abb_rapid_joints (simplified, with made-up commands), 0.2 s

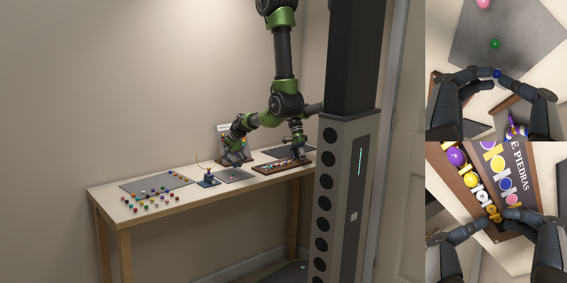R joints -7 -16 85 19 -103 33, 251 -173 815, 0 -5 -100, 89 -45 2, 22, tips 0 -21 130, 12 19 131, -12 18 131. L joints -15 -19 91 -26 -41 -125, 365 156 837, 0 -14 -99, 93 37 -5, 5, tips 0 12 129, 12 -12 131, -12 -9 129. Torso joints 828. Base. Camera -921 1343 1487, 74 -61 -29, -63 -77 -1
T_ROB_R: MoveAbsJ [-6.6,-16.3,85.0,18.8,-102.9,33.1], v10, fine, tool0;
T_ROB_R: g_MoveTo 22.3;
T_ROB_R: Set_thumb [0.0,-20.8,129.9];
T_ROB_R: Set_index [11.5,18.7,131.1];
T_ROB_R: Set_middle [-11.5,18.3,131.0];
T_ROB_L: MoveAbsJ [-15.2,-19.2,91.3,-25.6,-40.7,-125.5], v10, fine, tool0;
T_ROB_L: g_MoveTo 5.1;
T_ROB_L: Set_thumb [0.0,11.5,129.1];
T_ROB_L: Set_index [11.5,-12.2,130.8];
T_ROB_L: Set_middle [-11.5,-9.2,129.5];
Set_torso [827.9];
Set_base [0.0,0.0,0.0];

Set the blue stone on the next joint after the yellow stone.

T_ROB_R: MoveAbsJ [-6.7,-16.9,87.0,18.9,-104.1,33.6], v40, fine, tool0;
T_ROB_R: g_MoveTo 23.0;
T_ROB_R: Set_thumb [0.0,-21.6,130.3];
T_ROB_R: Set_index [11.5,18.9,131.0];
T_ROB_R: Set_middle [-11.5,18.5,131.0];
T_ROB_L: g_MoveTo 1.7;
T_ROB_L: Set_thumb [0.0,10.5,128.3];
T_ROB_L: Set_index [11.5,-9.0,129.1];
T_ROB_L: Set_middle [-11.5,-9.9,129.6];
